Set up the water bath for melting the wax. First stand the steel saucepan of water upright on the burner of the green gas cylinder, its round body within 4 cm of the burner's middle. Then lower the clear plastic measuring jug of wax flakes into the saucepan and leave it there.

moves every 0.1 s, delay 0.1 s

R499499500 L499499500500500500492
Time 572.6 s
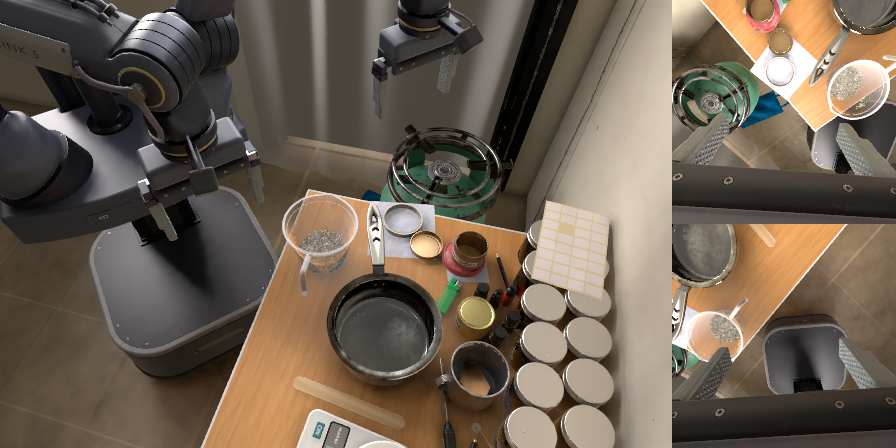C553 R454626347500600500414500450110e379550362 L523627404500600500413500450110e464543450

R498499500 L498501499
R496499501 L497504495499502500484
R494499502 L495511489498504499500
R491500503 L493519482497506499476
R488500503 L490526475497508499500
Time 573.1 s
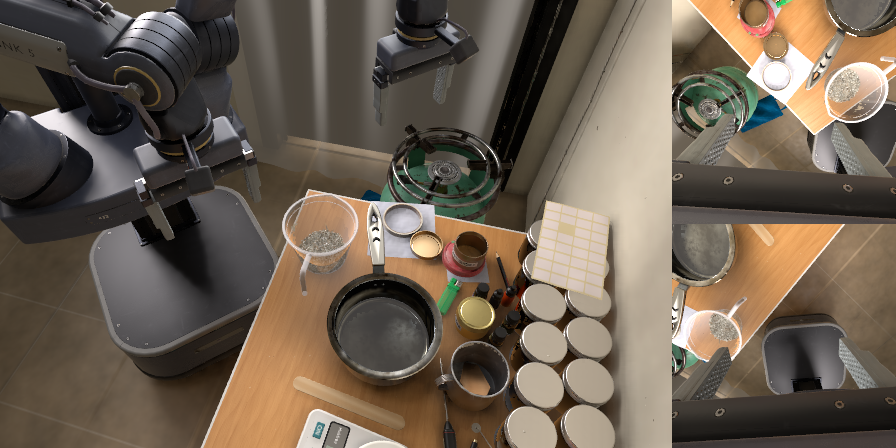C553 R452626347500600500414500450110e377549362 L522631400500600498411499454086e466544448

R486499504 L488533469496511499492
R485499504 L487537466495512498500
R485500504 L488538466494512498492
R485499504 L488540466494512498500
R485499504 L489541467495512498500
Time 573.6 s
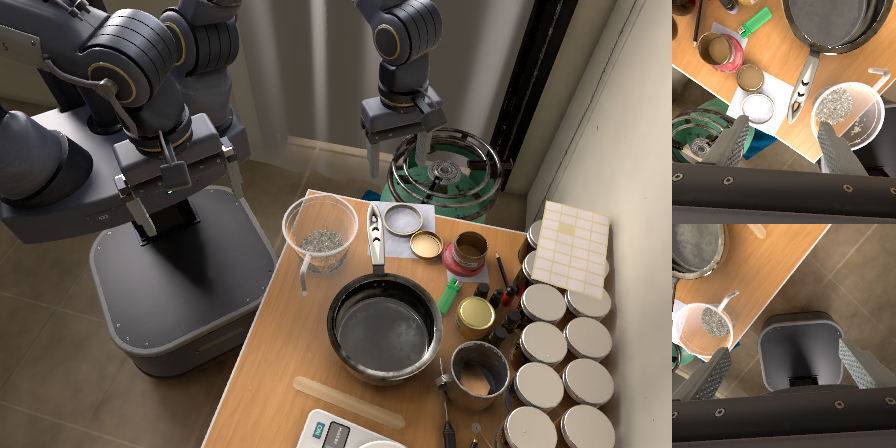C553 R446626349500600500414500450110e371546363 L517650383502599490404499473070e474548439

R485499505 L490542469495512498500
R485500505 L491542471495512499500
R486499504 L492541475495511499500
R487499503 L495535481495509499500
R490499503 L497527488496507499500
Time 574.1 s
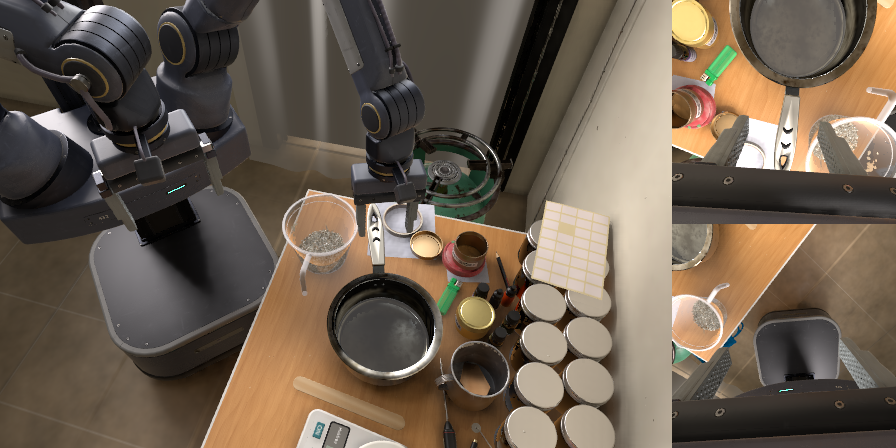C553 R438626351500600500414500450110e365544364 L513673368500598481400499494070e486558428

R493500503 L498518493497504499500
R496499501 L499508497499502499500
hold
L499499500
hold
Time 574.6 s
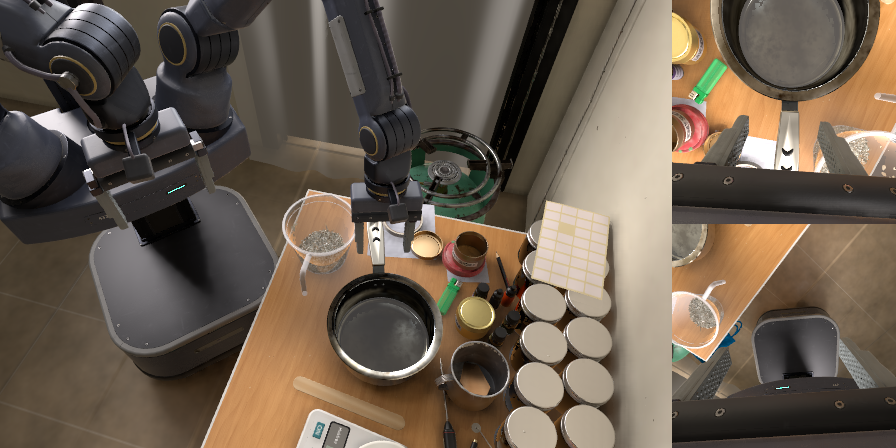C553 R437626351500600500414500450110e364543364 L513677367501598480400500497070e488561425

L499499500
hold
hold
R498499501
L498498501
R498499501
L499499500
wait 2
L499503499
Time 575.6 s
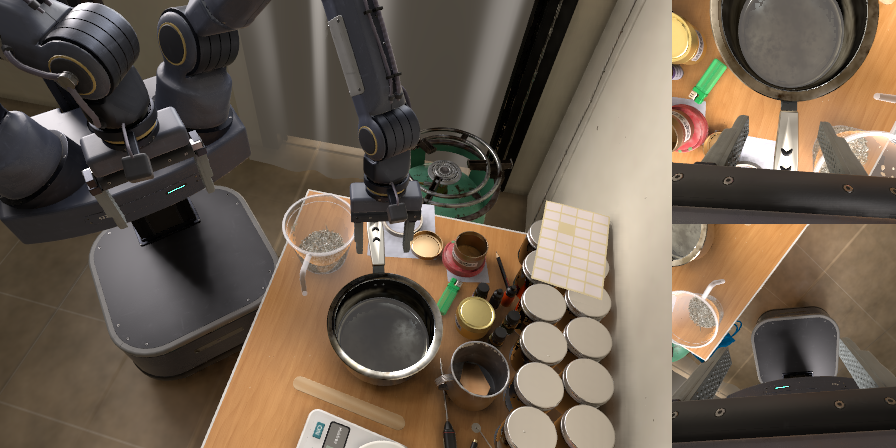C553 R437626351500600500414500450110e363543365 L513677367501598480400500497070e488561425

L499510498
L500520495
L501528493
L500537490
L500541490
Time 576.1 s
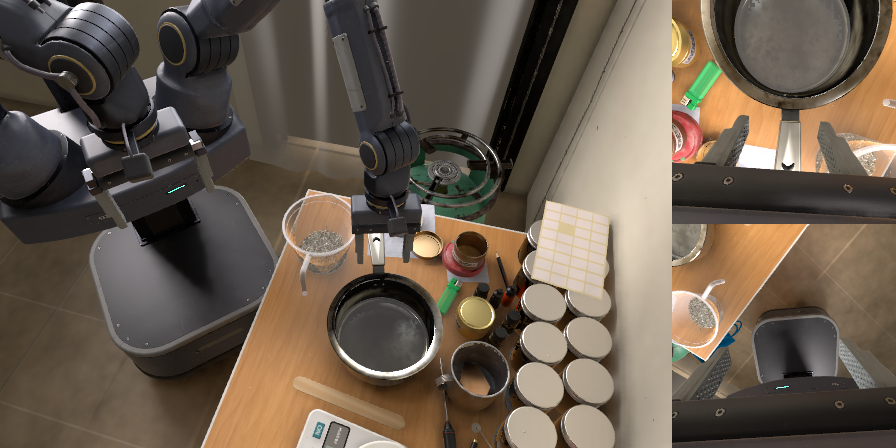C553 R437626351500600500414500450110e363543365 L513686365500598480400500497070e493568418

L499538491
L500529494
L499519496
L499512497
L499504499
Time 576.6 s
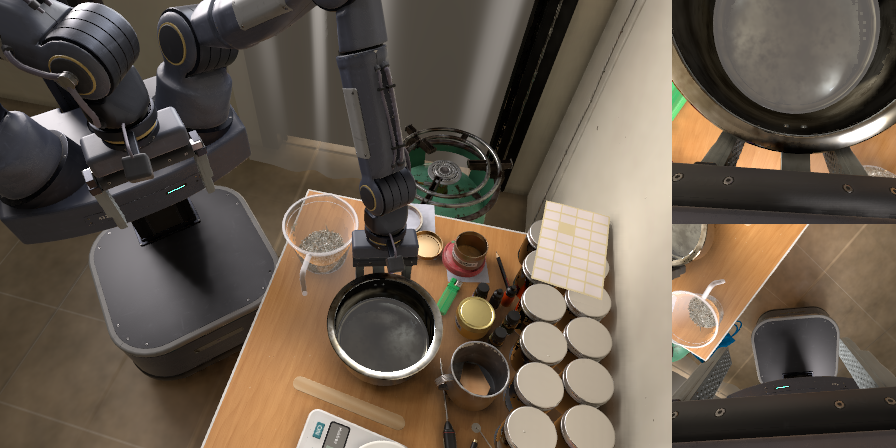C553 R437626351500600500414500450110e363543365 L513702361500598480400500497070e497578410

hold
hold
L500499500499500500460
L499499500499500500460
L499499500500500500460
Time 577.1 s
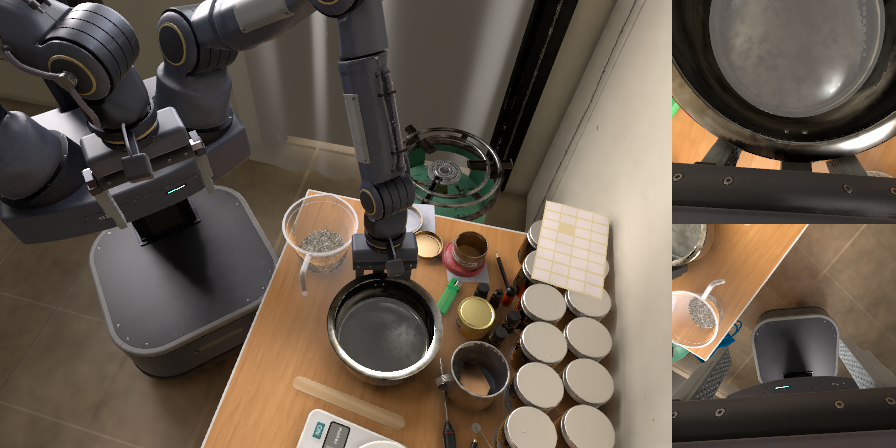C553 R437626351500600500414500450110e363543365 L513703361500598479400500497070e498579411

hold
L499499500500500499460
L499499500500500499460
L500499500500500500467
hold
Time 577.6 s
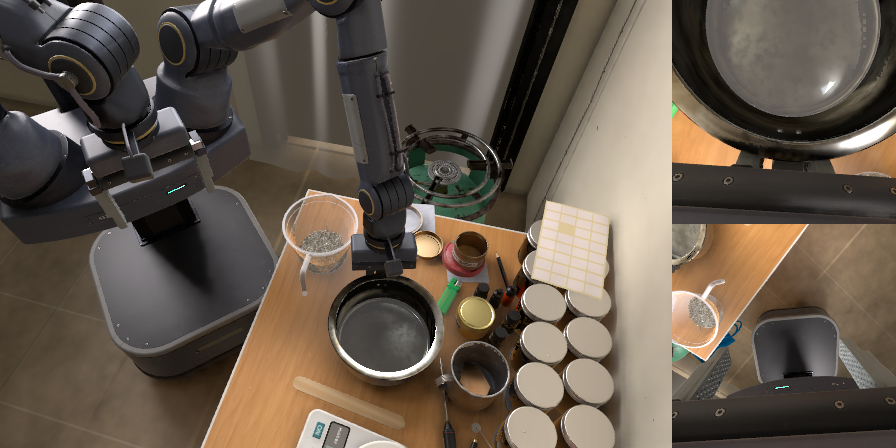C553 R437626351500600500414500450110e363543365 L513703360501598479400500497024e497579410

L500499501
hold
hold
hold
L499494500499500500500
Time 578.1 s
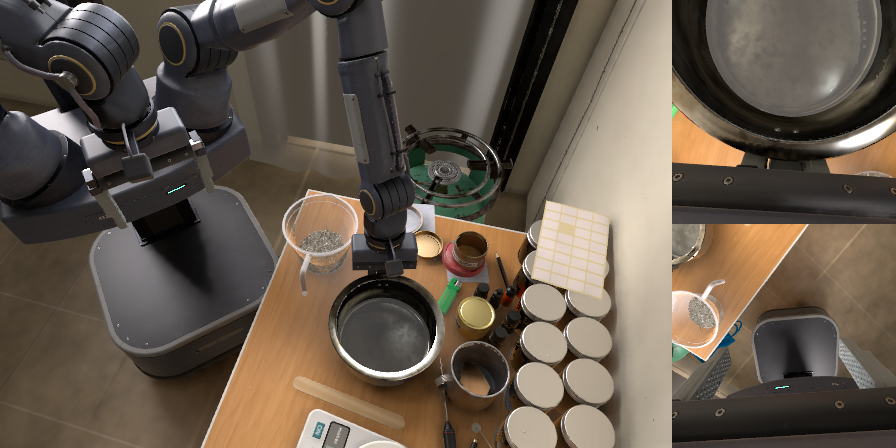C553 R437626351500600500414500450110e363543365 L513703360501598479400500497024e497579410

L499487499497500500500
L499477498496500500500
L499471497495500500500
L500471497
L499479499
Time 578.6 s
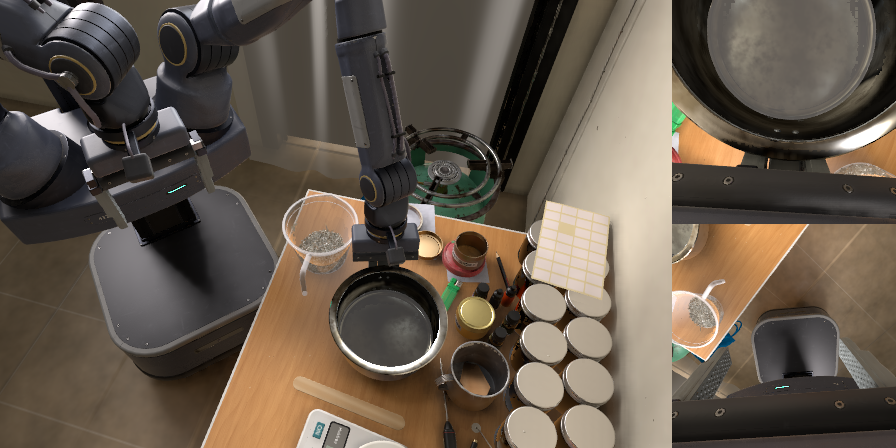C553 R437625351500600500414500450110e363543365 L513693360500597476400500497024e496573416

L499488500
hold
hold
hold
L500492500497500499500
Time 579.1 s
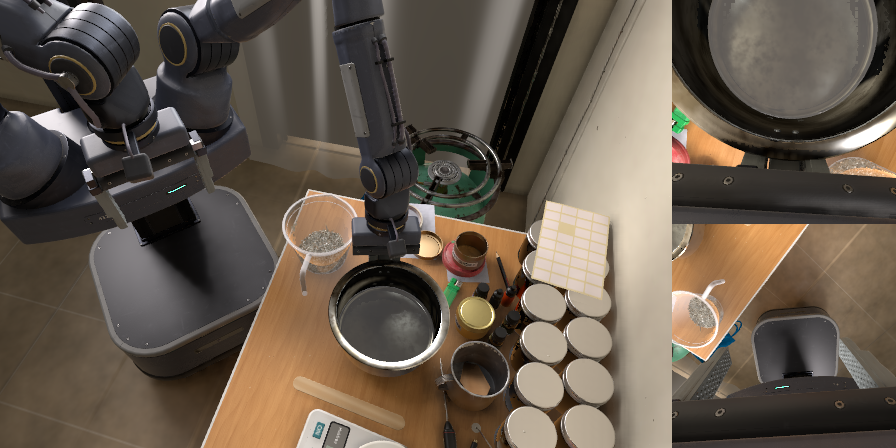C553 R437626351500600500414500450110e363543365 L513691360500597476400500497024e495571417

L500485501
L501474506497499500500
L503466514
L507464526499497500500
L510466538499495500500
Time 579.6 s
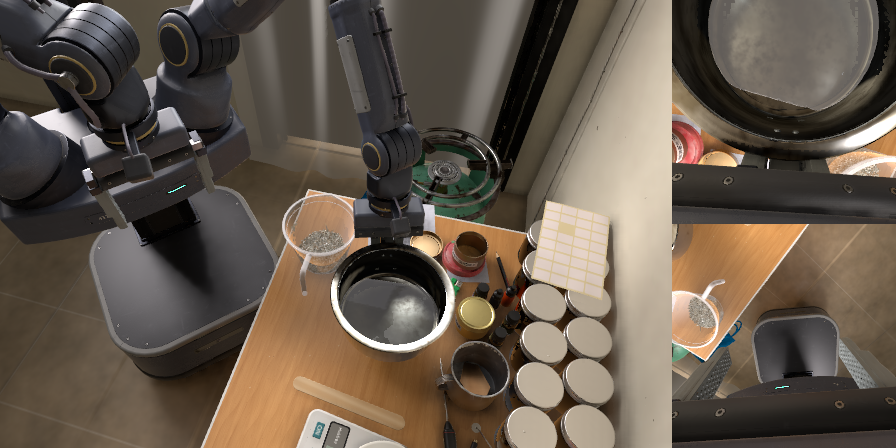C553 R437626351500600500414500450110e363543365 L515678368501597474400500494024e491563426

L511474547499492500500
L512481553499490500500
L511489555499489500500
L511492555499489500500
L512495557499489499500
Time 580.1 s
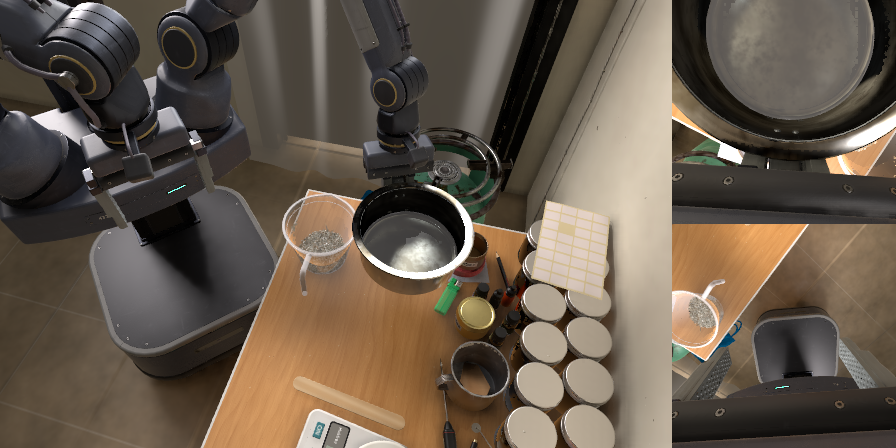C553 R437626351500600500414500450110e363543365 L521671395506597475403500477024e484555444

L513497556499489499500
L513499557499488500500
L512500556499488500500
L512501554499488500500
L513502555500488499500
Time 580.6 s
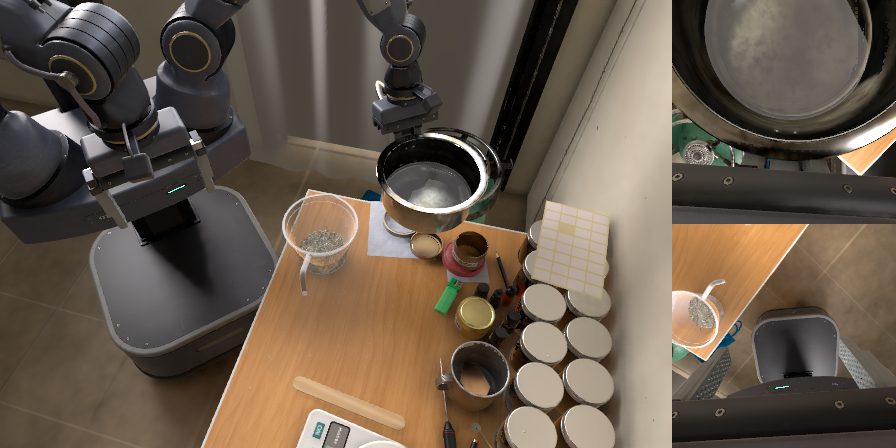C553 R437626351500600500414500450110e363543365 L527672421510597476409499459024e479552455

L513504555500488499500
L513506555499488499500
L513508555499488500500
L514510554499488499500
L514514554500488499500
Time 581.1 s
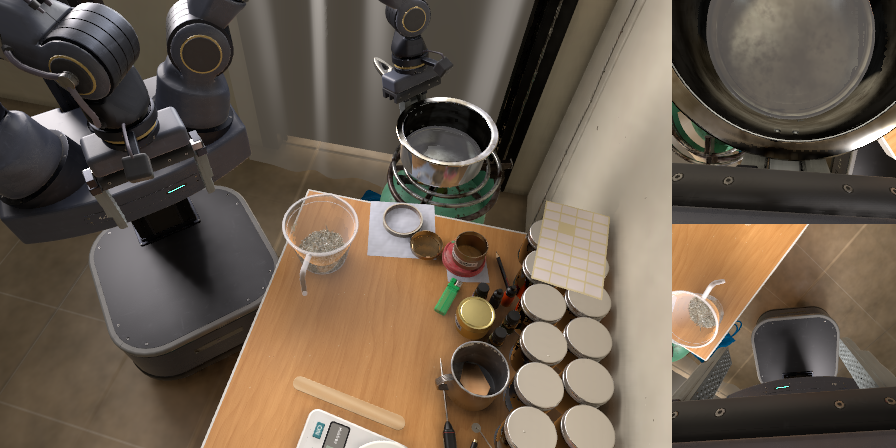C553 R437626351500600500414500450110e363543364 L534677449514597480420499440024e481556464

L513518551500488499500
L513522549499488499500
L513525547499488498500
L512530544499488499500
L511536540500489499500
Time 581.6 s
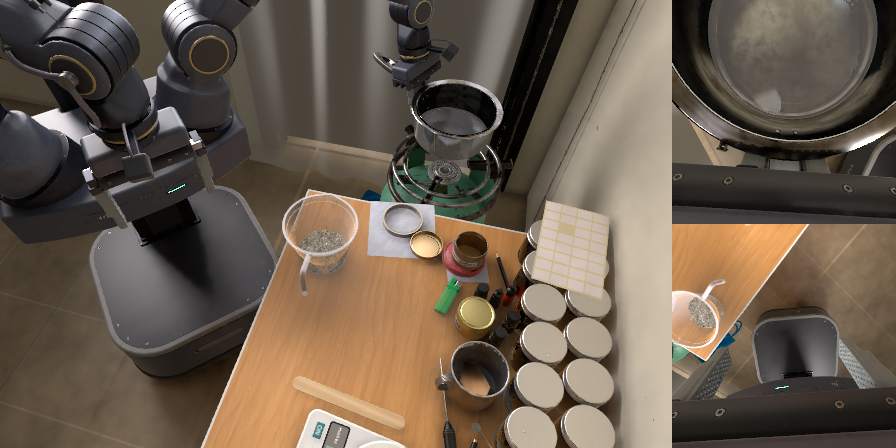C553 R437626351500600500414500450110e363543364 L541693477518597484436499423024e489568474

L509541534499491499500
L508544529499493498500
L507547523499495498500
L506549517
L504548511
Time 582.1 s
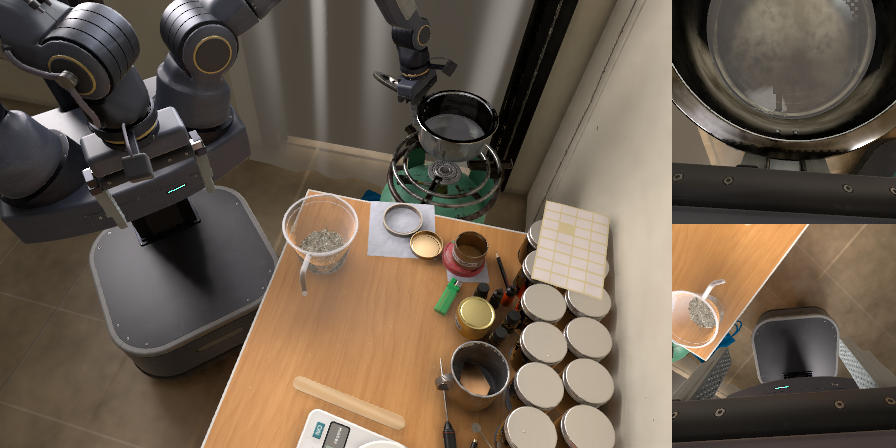C553 R437626351500600500414500450110e363543364 L544716489519597486444499417024e497590485

L503543507
L501535502
L501524500
L500514499
L500508500
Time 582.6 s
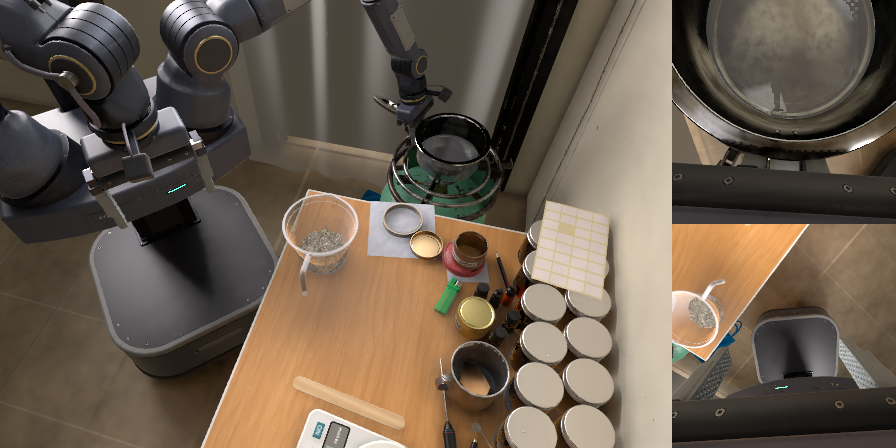C553 R437626351500600500414500450110e363543364 L545733491519597486443500417024e500606489

L500503500
hold
L499498499500499499500
hold
L499498500
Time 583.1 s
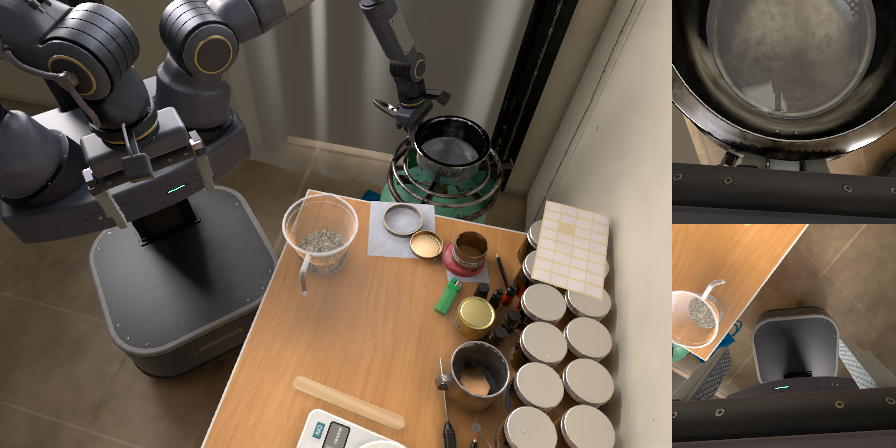C553 R437626351500600500414500450110e363543364 L545734491521597487444501417024e500607489

L499500500501501500532
hold
hold
hold
hold
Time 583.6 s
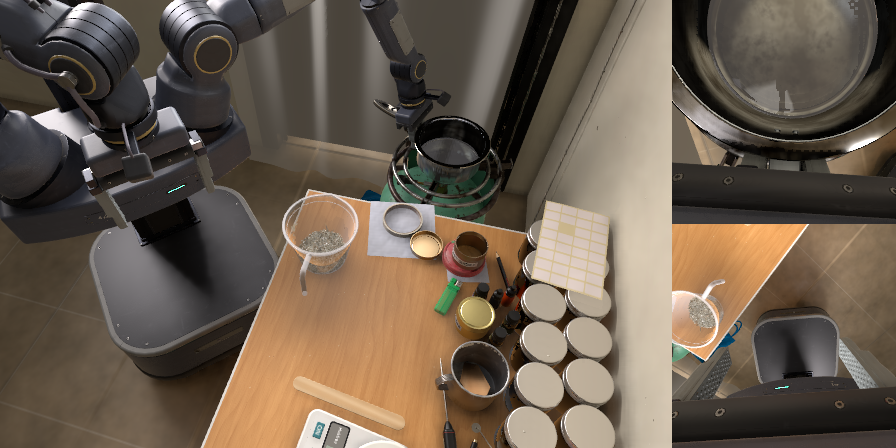C553 R437626351500600500414500450110e363543364 L545734491520597487444501417034e500607489

hold
L500499500
hold
hold
hold
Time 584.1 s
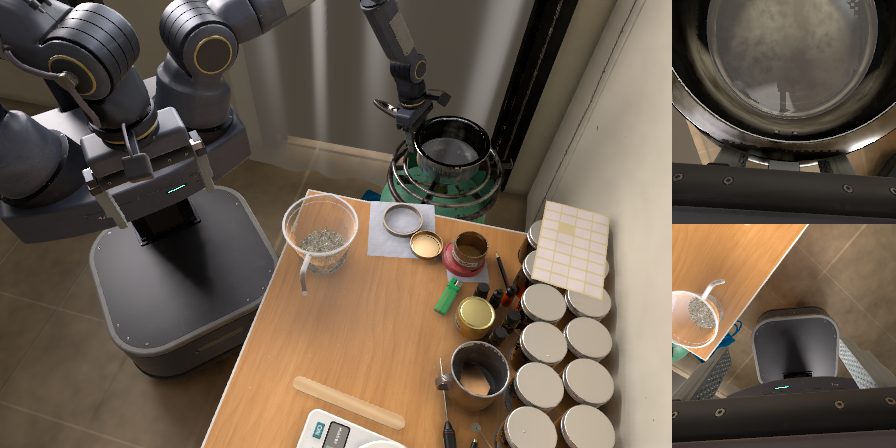C553 R437626351500600500414500450110e363543364 L546734491521597487443501418056e500607489

L498494501
L497487502
L495474504
L492464505
L490453507
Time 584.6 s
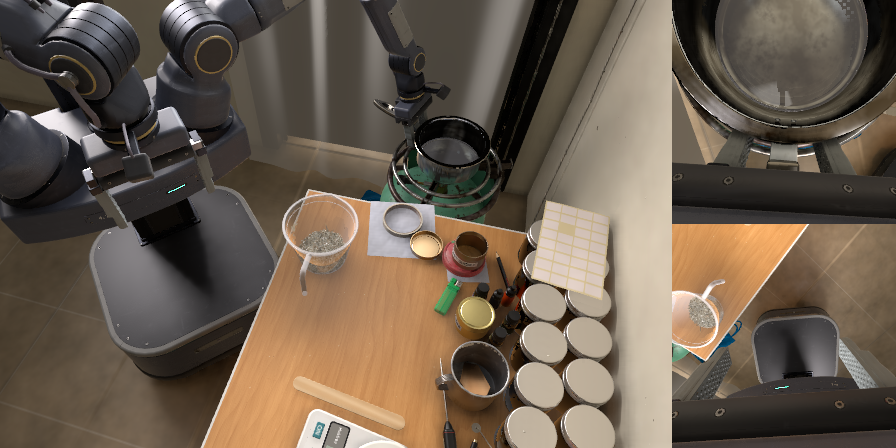C553 R437626351500600500414500450110e363543364 L543723493521597487444501417056e498598489

L488447506
L485444500500502500500
L482447491500505501500
L479451480501508501500
L477458471501510501500
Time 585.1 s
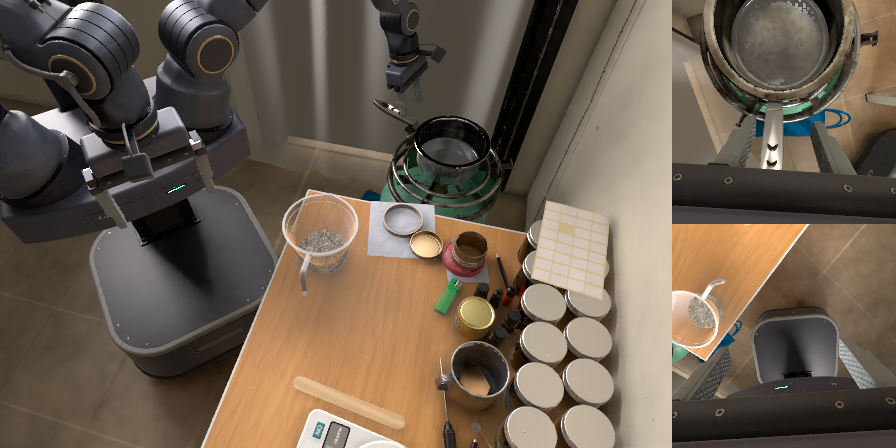C553 R437626351500600500414500450110e363543364 L536699490520597487439502421056e488574484

L475464463502511501500
L474470459502512501500
L474475454502513501500
L474479452503513501500
L475482451503513502500
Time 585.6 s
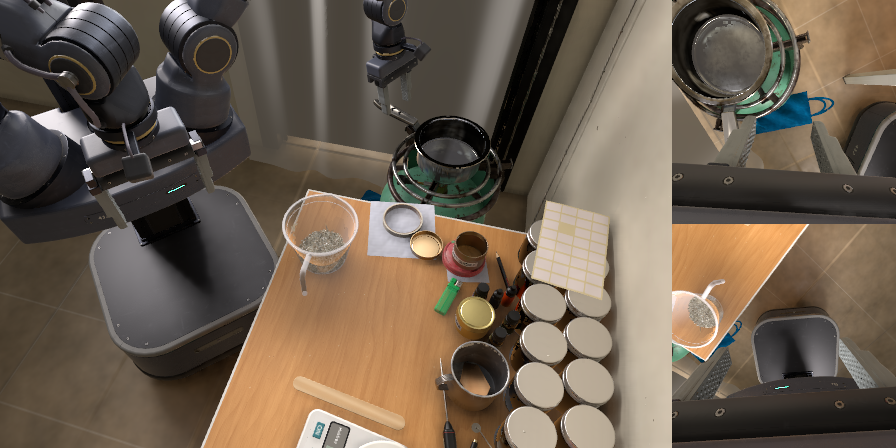C553 R437626351500600500414500450110e363543364 L523684468516598488423504436056e479557470

L475484451502513502500
L475486450502513501500
L475488448502513501500
L476490448502513501500
L476491448502513502500
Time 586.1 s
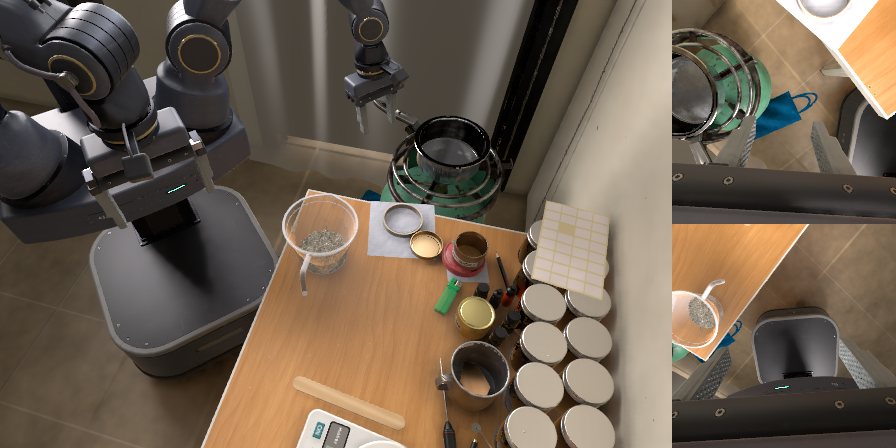C553 R437626351500600500414500450110e363543365 L511678442511599489410505456056e473549458

L476492448502513501500
L476494448503513501500
L475494447503513501500
L476495446502513501500
L476496446502513501500
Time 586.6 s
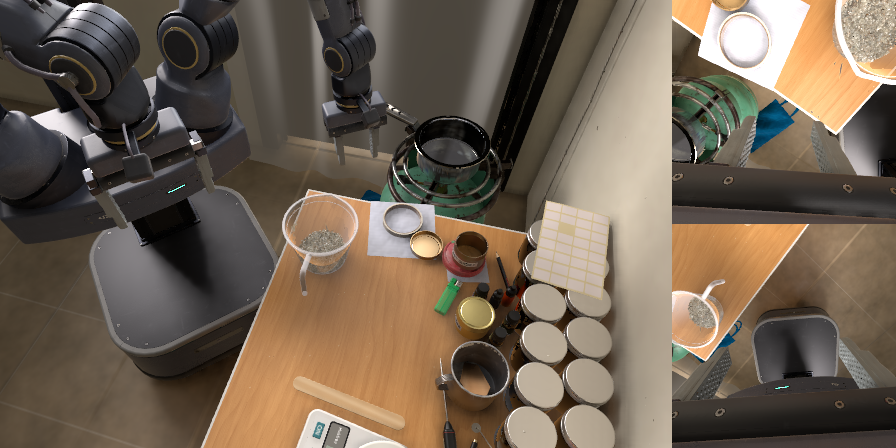C553 R437626351500600500414500450110e363543365 L499675412506600492402505480056e472547448

L476497447502513501500
L477497448502512501500
L477497447502513502500
L477498448502513502500
L477499447502513501500
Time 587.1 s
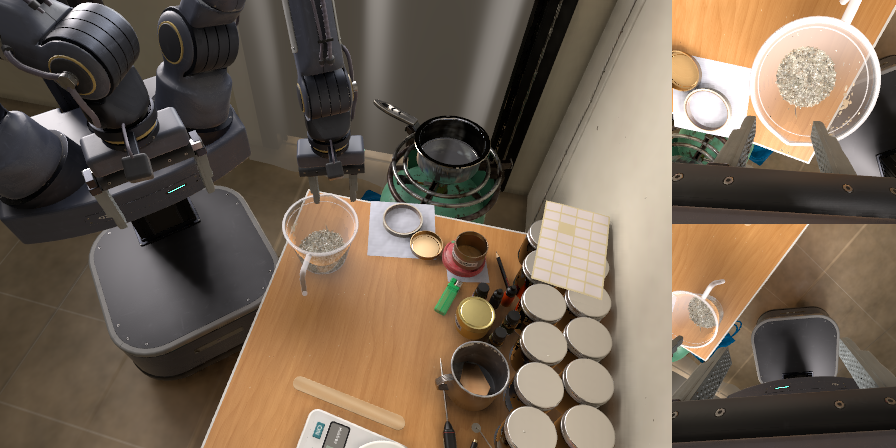C553 R437626351500600500414500450110e363543365 L489674388503600496400503501056e477550433

L477499446502513501500e509513464
L478499448502513501500e508515464
L480500453502512501500e505515466
L483500462502509501500
L487500472501507501500
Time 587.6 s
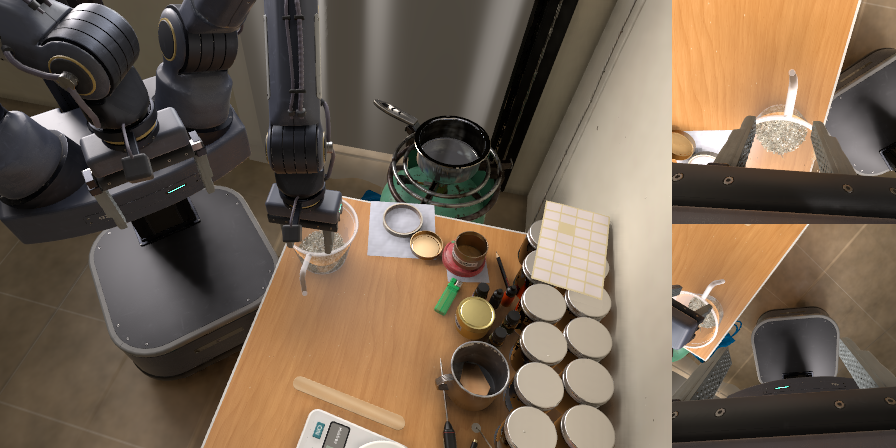C553 R437626351500600500414500450110e363543365 L479674363500600500402500522056e480557415

L493499483500504500500
L496499492
hold
hold
L500500501
L500500501500500500488
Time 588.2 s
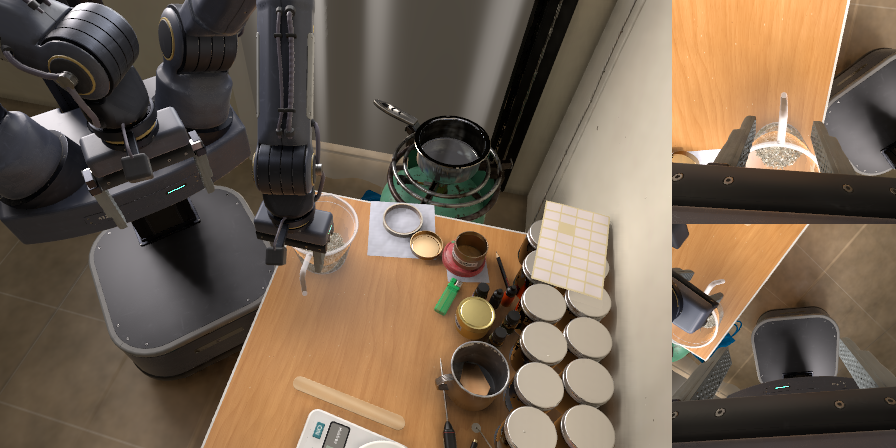C553 R437625351500600500414500450110e363543365 L477674358500600500403500525056e479558412

L500503501
L500508501
L500517501
L499524501
L499526501
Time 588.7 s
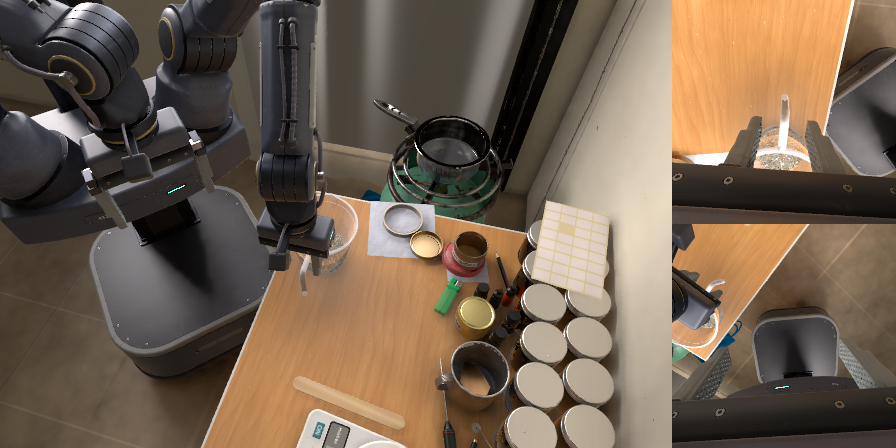C553 R437626351500600500414500450110e363543365 L478680358500600500403500525044e481561408

L500525500
L500518500
L499511500
hold
L499501500
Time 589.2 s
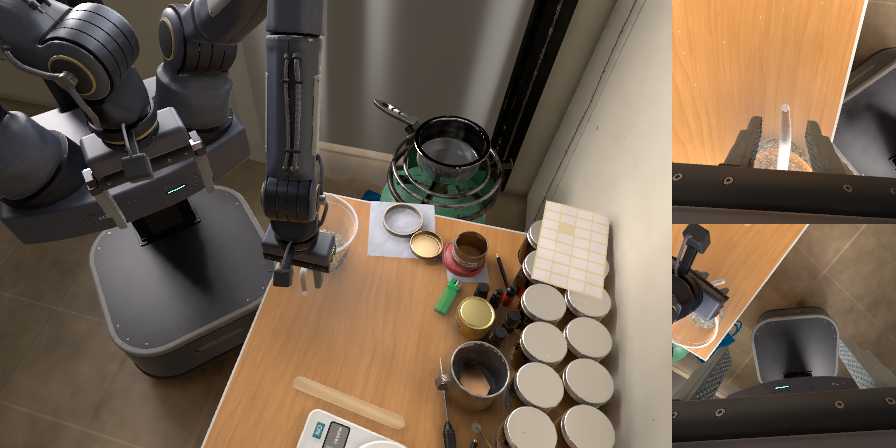C553 R437626351500600500414500450110e363543365 L478689358500600500403500525044e482566403

hold
L500499501500500500460
L499499501500500500460
L499499500500500500460
hold
L500499500500500500470
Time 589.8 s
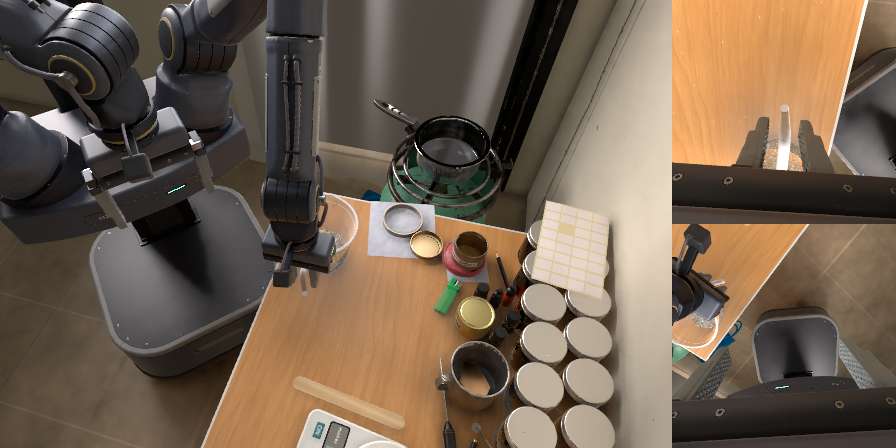C553 R437626351500600500414500450110e363543365 L478689358500600500403500525016e482566403

hold
hold
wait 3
L499495501
L499489501
L499481500
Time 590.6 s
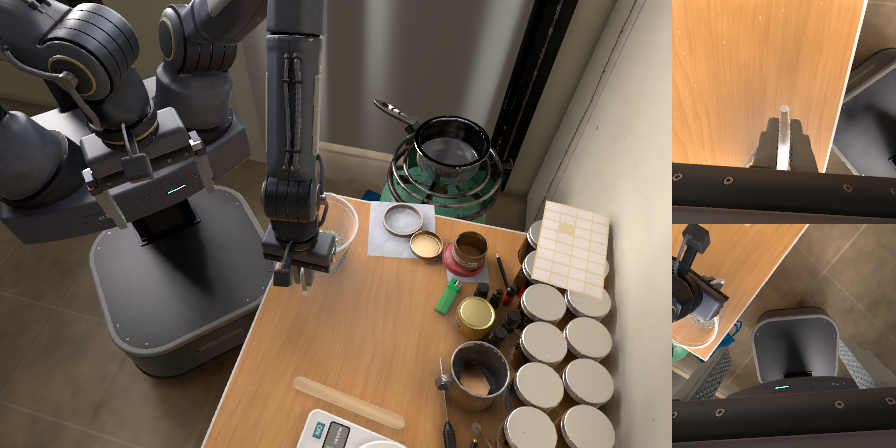C553 R437626351500600500414500450110e363543365 L478687358500600500403500525010e482565404

L499477500
L499479501
L499485501
L499492501
hold
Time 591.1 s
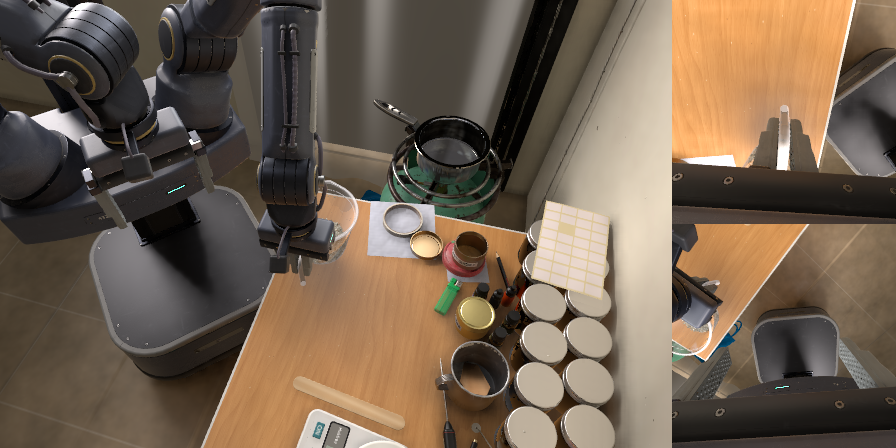C553 R437626351500600500414500450110e363543365 L478679358500600500403500525010e481561409

hold
hold
L500494501
L502487503
L509479510
L517476520
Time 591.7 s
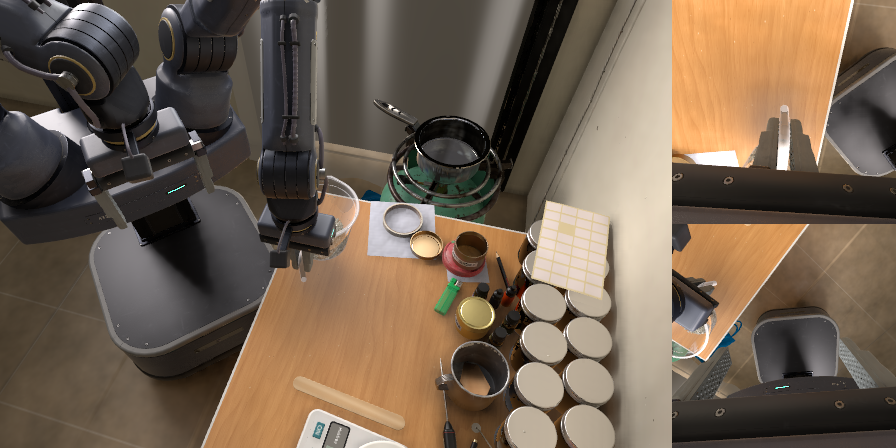C553 R437626351500600500414500450110e363543365 L479674360500600500403500525010e480558413

L526478531
L533484539
L536491543
L538495544
L538497545501500499500
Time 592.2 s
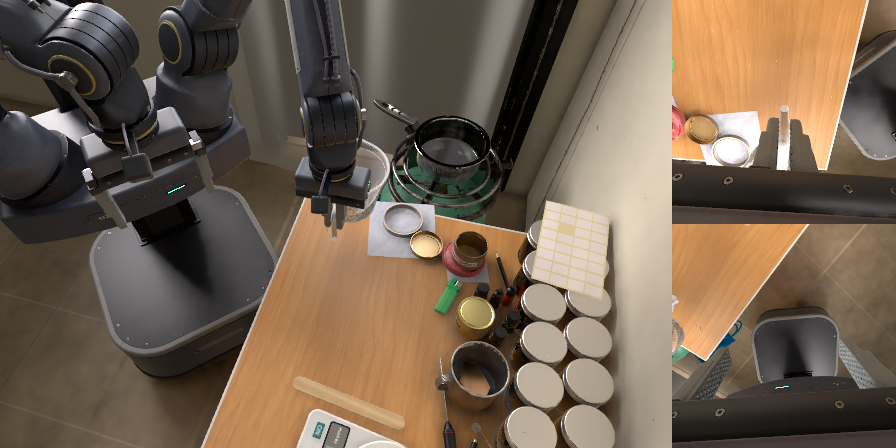C553 R437626351500600500414500450110e363543365 L496668379500600499403500525010e480553432

L538499544
L538499545
L538499544
L539500545
L537501544
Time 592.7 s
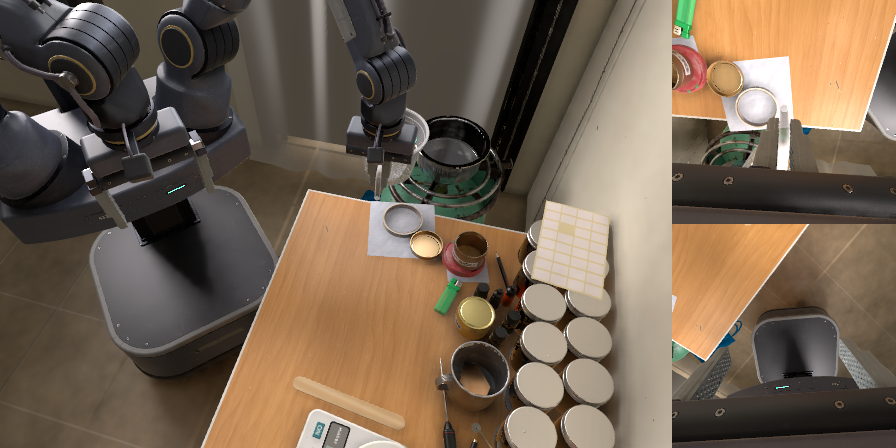C553 R437626351500600500414500450110e363543365 L515668402500600500403500525010e480552443

L538503545
L537504544
L538507544
L538510544
L536513542e519518514
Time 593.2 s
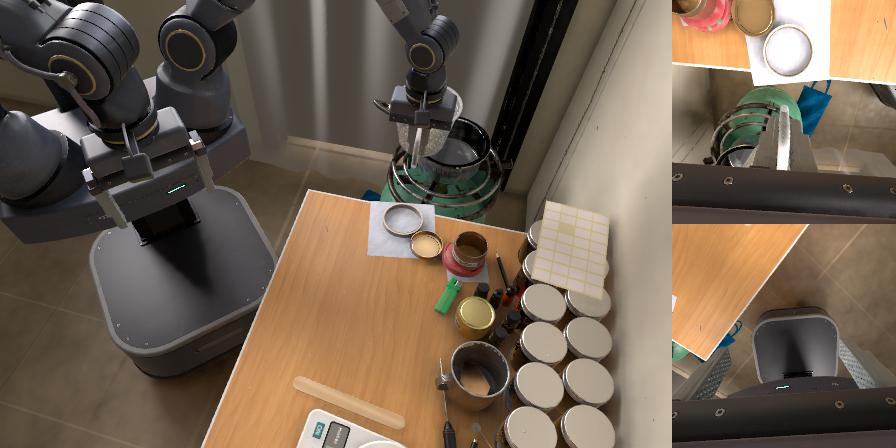C553 R437626351500600500414500450110e363543365 L537672427500600500403500525010e486557450

L536517543
L534522540
L532528537
L528535533
L524543529
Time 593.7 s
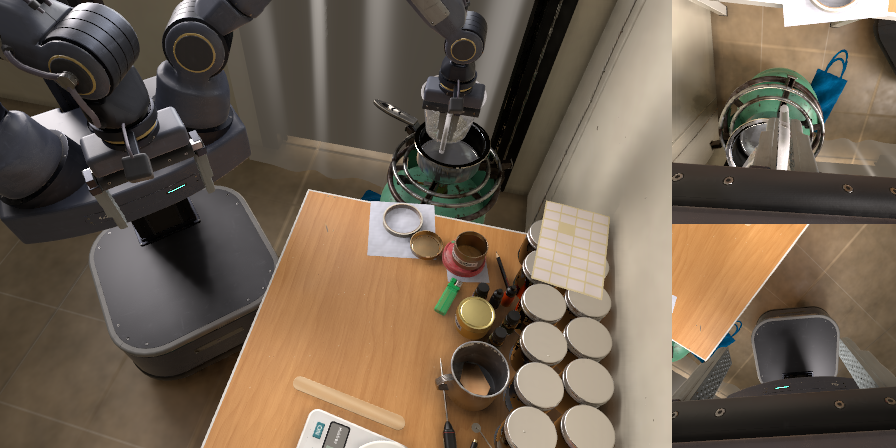C553 R437626351500600500414500450110e363543365 L552685445500600500403500525010e498571457

L516549520
L510552512
L504550504
L501545501
L499534499
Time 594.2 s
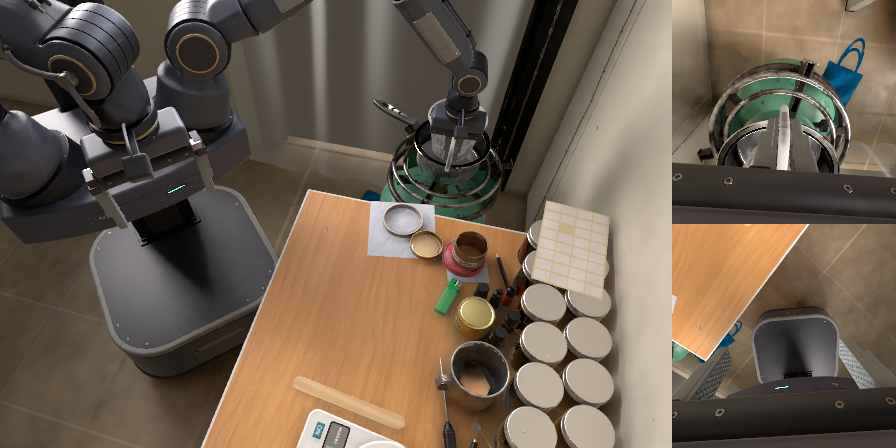C553 R437626351500600500414500450110e363543364 L557711451500600500403500525010e508591459

L499523500
L499514500
L500509500
L499505500
hold
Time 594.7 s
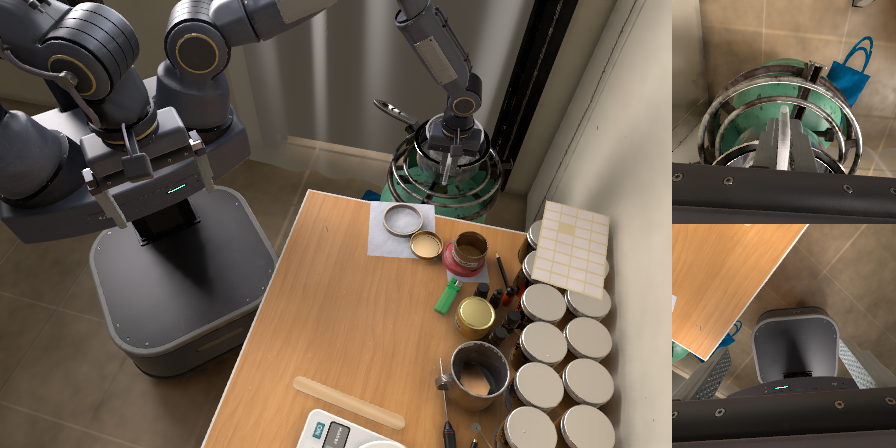C553 R437626351500600500414500450110e363543365 L557719451501600501403501525010e511597458

hold
L499499500
hold
hold
hold
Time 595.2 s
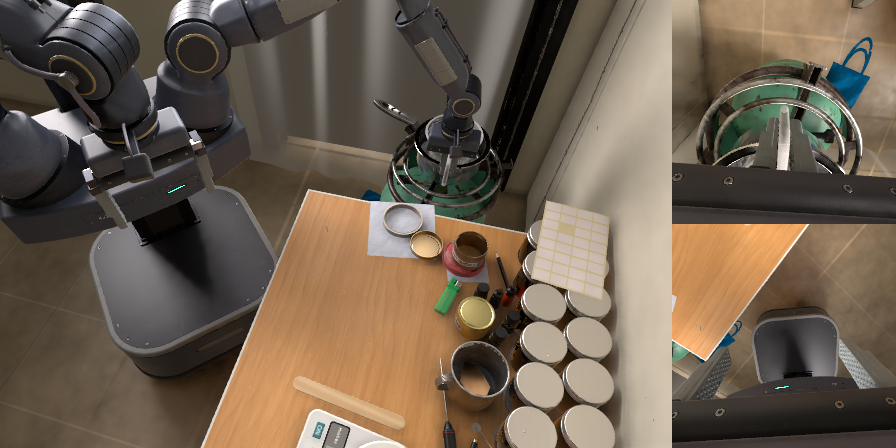C553 R437626351500600500414500450110e363543364 L557719451500600500403500525010e511597458

hold
hold
hold
hold
hold
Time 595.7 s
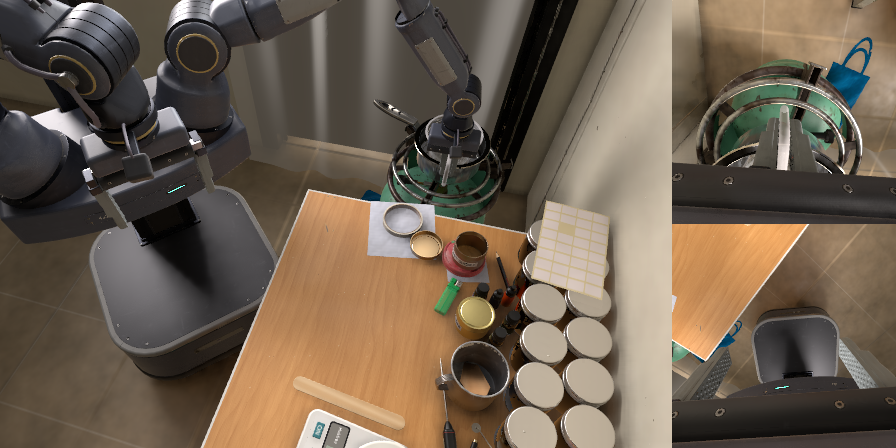C553 R437626351500600500414500450110e363543365 L557719451500600500403500525010e511597458

L499499500500500500534
hold
hold
hold
hold
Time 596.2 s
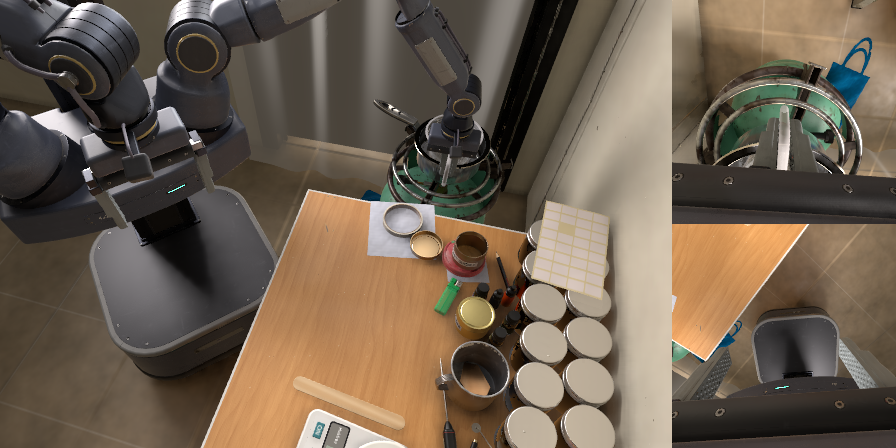C553 R437626351500600500414500450110e363543365 L557719451500600500403500525024e511597458

hold
hold
hold
L499496500
L499491500
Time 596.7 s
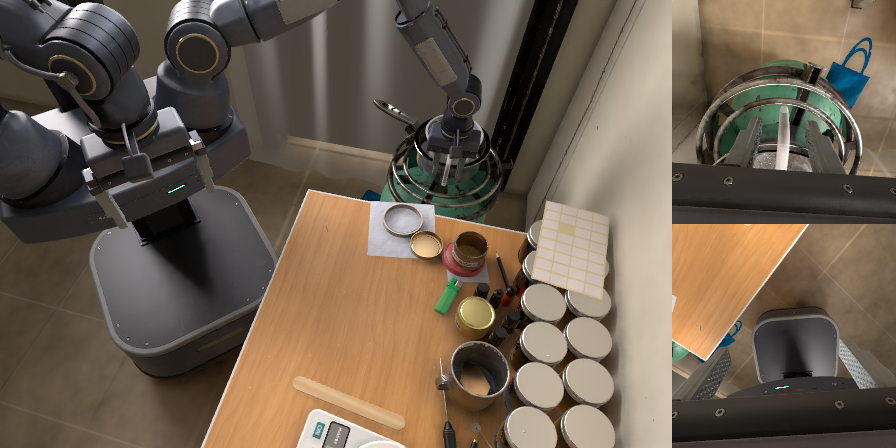C553 R437626351500600500414500450110e363543364 L557719451500600500403500525044e511597458

L500481500
L500468501
L498456500500500500540
L493448500500500500540
L488447499500500500540
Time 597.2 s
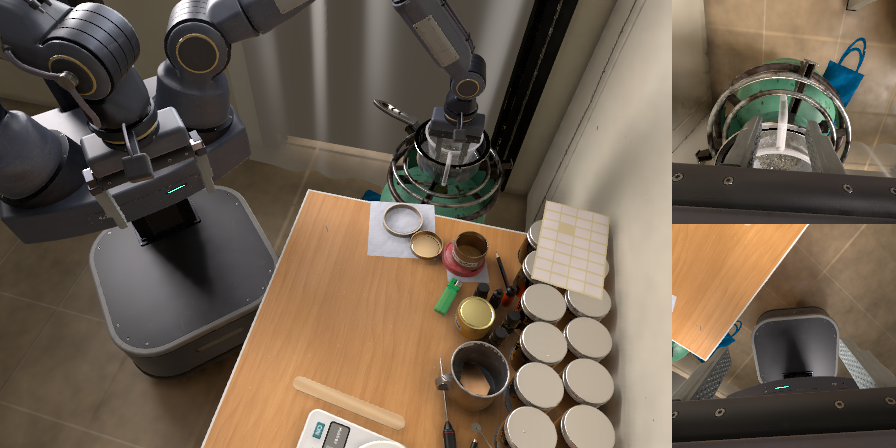C553 R437626351500600500414500450110e363543364 L556702451500600500403500525049e505584459

L484452500500500500540
L484463499500500500540
L487475500500500500532
L491487500
hold
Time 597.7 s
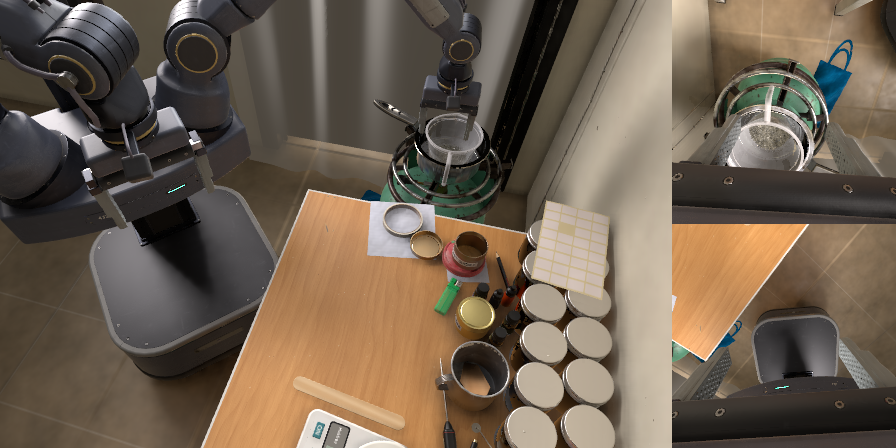C553 R437626351500600500414500450110e363543365 L550686450501600500403501525101e496570459

hold
hold
hold
hold
hold
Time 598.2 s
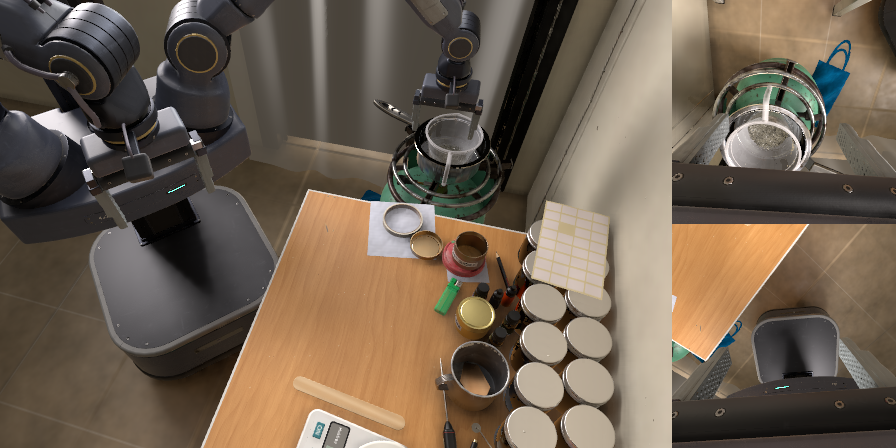C553 R437626351500600500414500450110e363543365 L549686450500600500403500525110e496569459

hold
hold
hold
hold
hold
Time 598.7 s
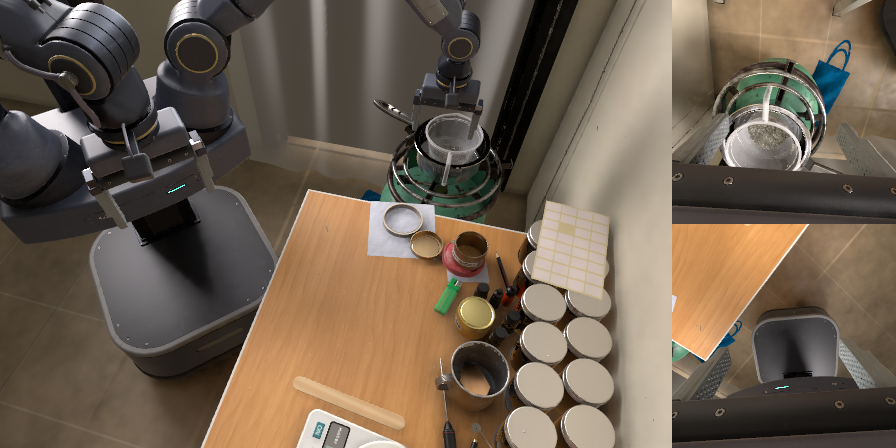C553 R437626351500600500414500450110e363543364 L549686450500600500403500525110e496569459

hold
hold
hold
hold
hold
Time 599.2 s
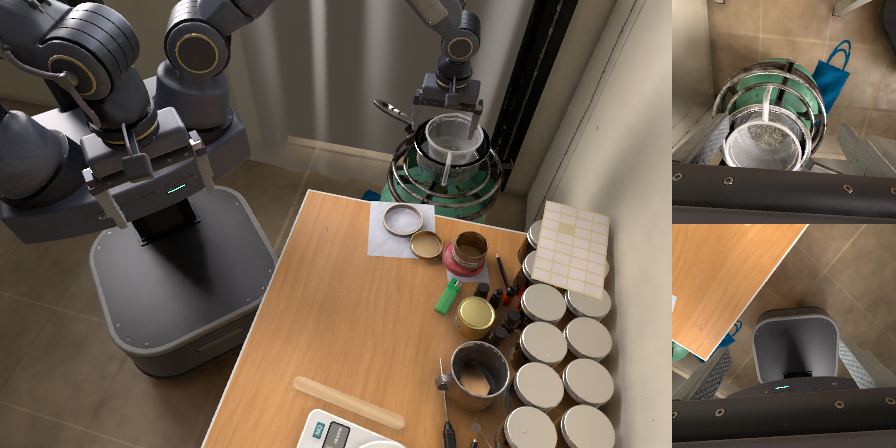C553 R437626351500600500414500450110e363543364 L549686450500600500403500525110e496569459

hold
hold
hold
hold
hold
